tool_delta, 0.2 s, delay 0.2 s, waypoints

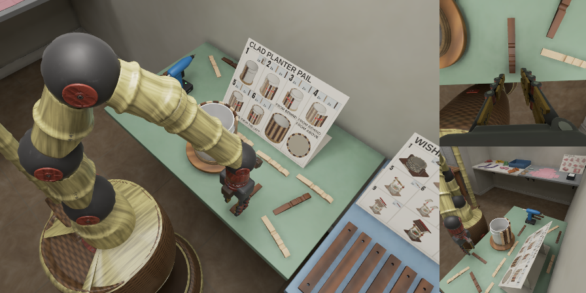R 46 932 402, -1 100 1, 71 1 -70, 40. Base. Camera 1001, 0 83 55, 100 0 0

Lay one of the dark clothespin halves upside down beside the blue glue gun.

R500500511499500500500 B500500500
